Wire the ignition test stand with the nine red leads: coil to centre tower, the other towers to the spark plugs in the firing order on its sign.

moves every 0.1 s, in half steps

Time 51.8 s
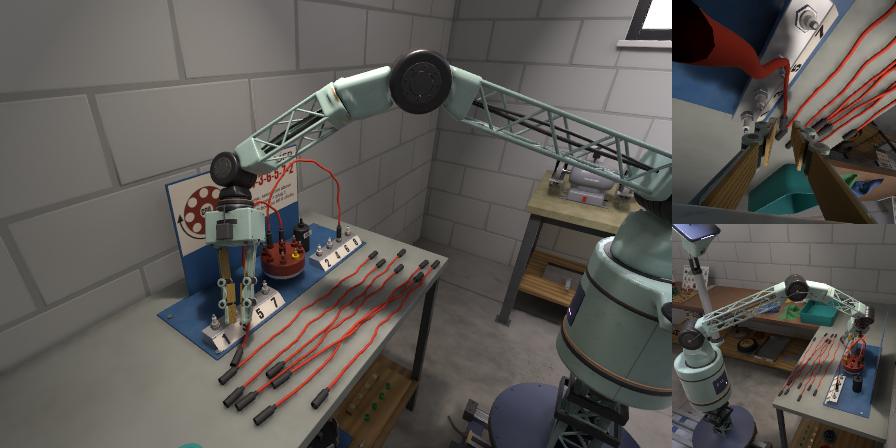C527 R446641409508582444596480483027e543516447

R503502475499498510496
R503506448500498519500
R506514439502498525500
R506530449500498526500
R506540472500498519500
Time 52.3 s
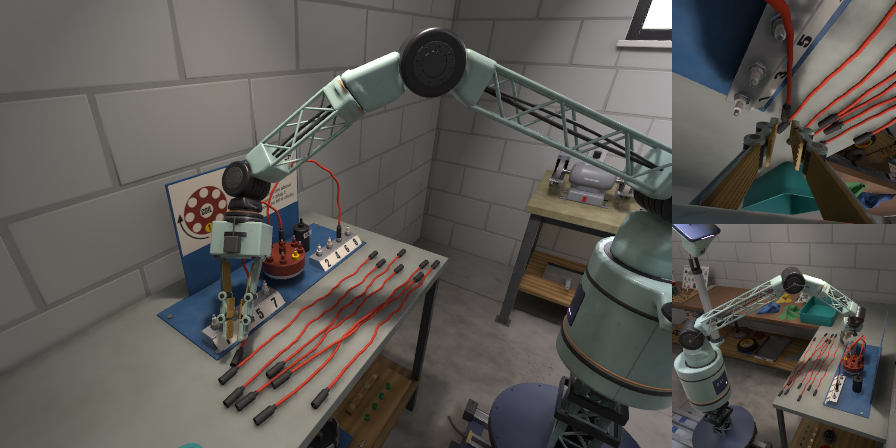C527 R447644398495582443599496485023e546506440

R504546491501500509500
R499540498
R499530498
R501520497
R502512499501500502477
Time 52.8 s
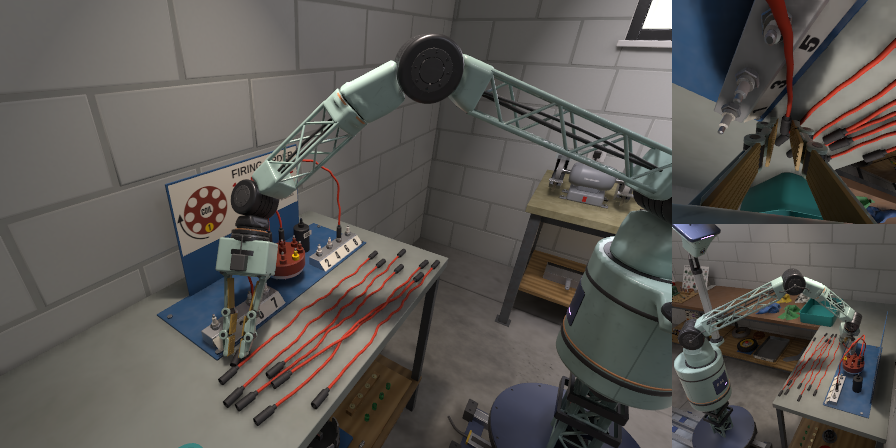C527 R447654396492582443599499486023e545510440

R500504500
hold
hold
hold
hold
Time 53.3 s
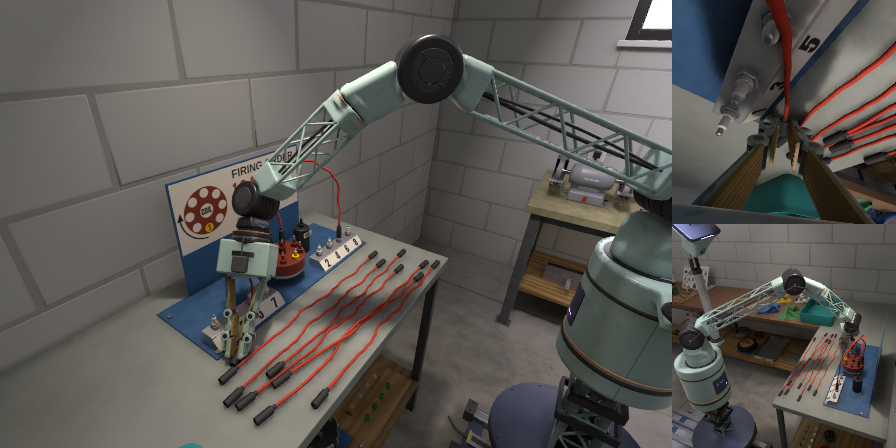C527 R447654396492582444599500486015e545510439

hold
hold
R500474500
R500446500504498502500
R499418498517490504500
R497410492529484505500
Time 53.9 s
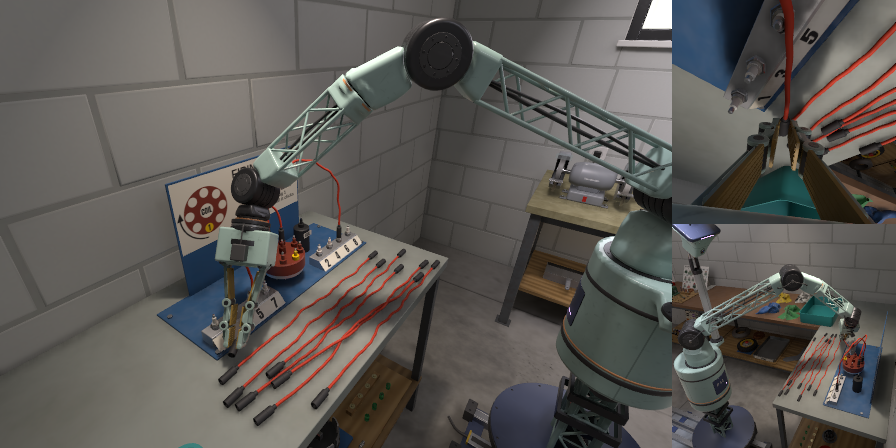C527 R447647397491583445599502487015e548501438

R498410489541480505500
R497414488548478508500
R497420488551478510500
R498422489552480512500
R496420490554482513500
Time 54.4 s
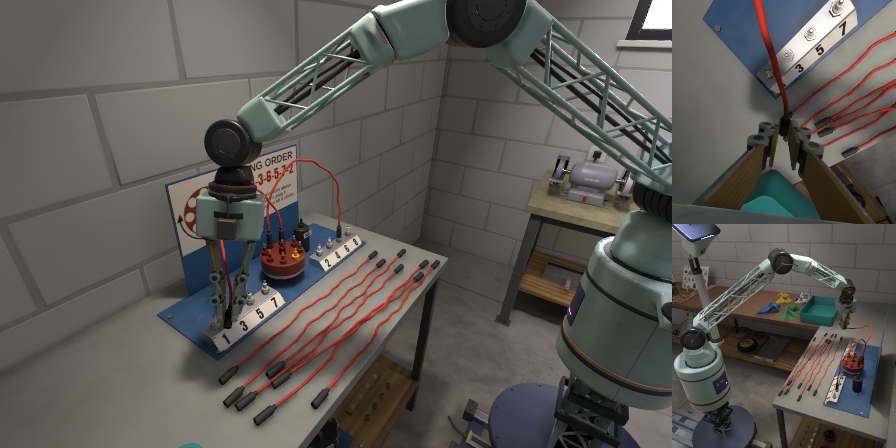C527 R446621393490598481599512511015e558483419

R496422490555484515500
R499424491554484518500
R499424491552484522500
R501424494550484523500
R501424497550482523500
